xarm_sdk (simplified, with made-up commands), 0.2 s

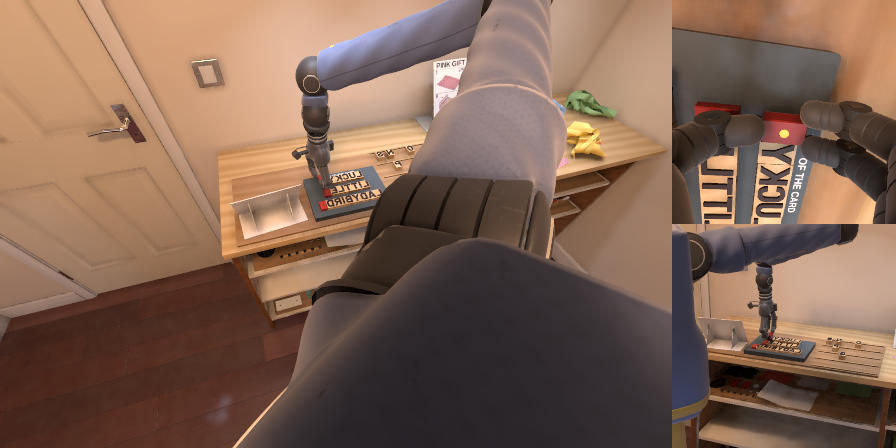R 519 -670 53, 5 -8 -100, 79 -61 9, 26, tips 0 -26 159, 15 21 159, -15 25 161. Base. Head -59 51. Camera 94 -75 707, 32 -53 -78, -86 -52 0
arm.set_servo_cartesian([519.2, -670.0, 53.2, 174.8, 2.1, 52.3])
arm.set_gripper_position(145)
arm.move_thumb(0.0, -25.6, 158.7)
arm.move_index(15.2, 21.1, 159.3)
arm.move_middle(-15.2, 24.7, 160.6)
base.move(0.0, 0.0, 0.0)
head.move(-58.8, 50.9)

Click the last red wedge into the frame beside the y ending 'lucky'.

arm.set_servo_cartesian([515.2, -673.2, 51.6, 173.2, 3.3, 53.8])
arm.set_gripper_position(64)
arm.move_thumb(0.0, -22.8, 157.6)
arm.move_index(15.2, 21.9, 159.4)
arm.move_middle(-15.2, 20.7, 158.7)
head.move(-58.7, 50.9)
